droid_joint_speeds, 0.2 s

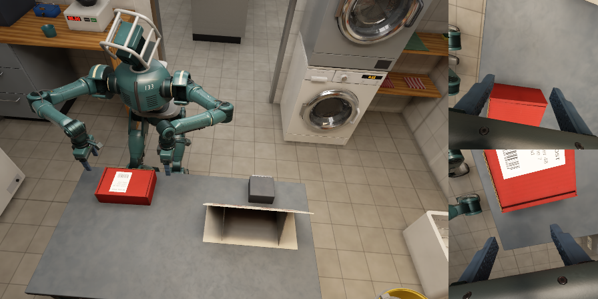R joints 105 34 -92 91 -78 95 -33, 486 -140 177, 0 1 -100, 100 2 0, 75. L joints 103 47 -88 99 -85 96 -37, 488 219 189, 13 0 -99, 99 1 13, 80. Torso joints 291. Base. Camera 1214 465 1194, -64 -1 -76, -6 100 4

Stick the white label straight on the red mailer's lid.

[0.01, 0.04, 0.01, -0.02, 0.01, 0.05, -0.05, 0.27, 0.00, 0.00, 0.00, 0.00, 0.00, 0.00, 0.00, 0.28, 0.000, 0.000, 0.000, 0.00]
